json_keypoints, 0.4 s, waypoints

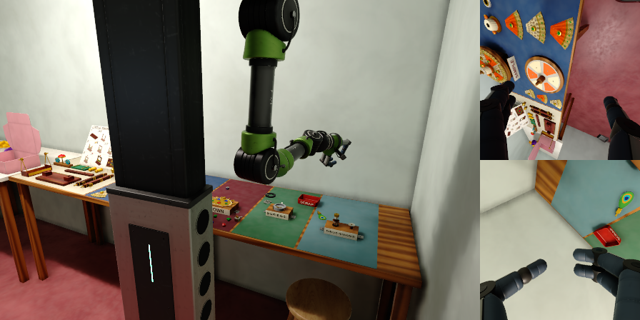R 564 -396 1100, 74 -22 -64, -37 66 -65, 34, tips 0 -26 130, 12 25 130, -12 25 130. L 282 427 1048, 33 34 -88, -94 6 -33, 126, tips 0 75 145, 12 -74 147, -12 -74 147. Base. Camera -689 -454 1441, 89 36 -29, 38 -93 0
{"right": {"points": [475.3, -370.3, 1176.9, 573.6, -414.2, 1117.4, 553.6, -378.3, 1082.4], "thumb": [0.0, -25.8, 129.6], "index": [11.5, 25.2, 130.4], "middle": [-11.5, 25.2, 130.4]}, "left": {"points": [241.6, 386.1, 1153.5, 212.8, 431.9, 1023.8, 350.3, 422.8, 1072.3], "thumb": [0.0, 75.2, 145.4], "index": [11.5, -74.1, 146.5], "middle": [-11.5, -74.1, 146.5]}, "base": [0.0, 0.0, 0.000]}

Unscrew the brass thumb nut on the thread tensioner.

{"right": {"points": [473.5, -378.8, 1137.2, 535.4, -433.2, 1045.9, 524.3, -384.7, 1025.4], "thumb": [0.0, -26.0, 129.6], "index": [11.5, 25.1, 130.3], "middle": [-11.5, 25.1, 130.3]}, "left": {"points": [241.7, 385.8, 1153.5, 212.8, 431.6, 1023.9, 350.4, 422.5, 1072.4]}, "base": [-0.1, -0.1, 0.000]}
